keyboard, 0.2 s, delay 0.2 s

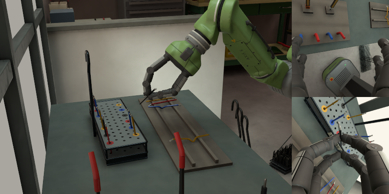R 6 281 736, -69 71 -16, -72 -65 23, 0, tips 18 -7 147, 18 9 147, -18 7 146, -18 -6 146. L 294 254 365, -49 81 33, -7 -41 91, 126, tips 18 74 147, 18 -74 147, -18 -74 147, -18 74 147. Base. Camera 394, -1 37 93, 100 3 0

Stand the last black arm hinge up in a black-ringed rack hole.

R> a21 f1 w8 k15 e14 l4
